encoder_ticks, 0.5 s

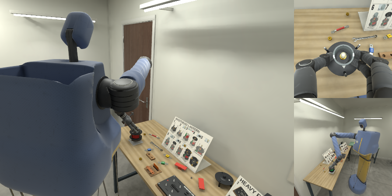R joints 101 -2 -140 102 -72 -14 -23, 731 -92 991, 34 -48 -81, -81 -59 1, 50, tips 0 -37 176, 15 37 178, -15 34 178. Torso joints 936. Base. Camera -627 -501 1780, 92 21 -32, 23 -97 3
3192,2023,460,3205,1228,1894,1787,50,0,-37,176,15,37,178,-15,34,178,936,0,0,2048

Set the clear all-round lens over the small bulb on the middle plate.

3191,2024,460,3205,1229,1893,1787,64,0,-43,176,15,42,178,-15,44,178,936,0,0,2048
